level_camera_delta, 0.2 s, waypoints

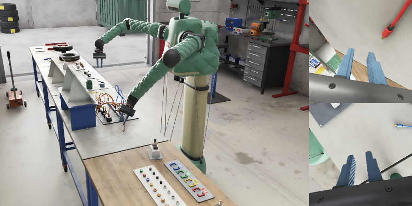R -482 770 2701, 2 94 -33, -100 0 -8, 21. L -213 970 1972, -37 68 -63, 89 46 -2, 26. Base. Camera 1866, 1 38 92, 100 -2 0

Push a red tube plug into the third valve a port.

R500501500 L511509517490497473500 B500500500
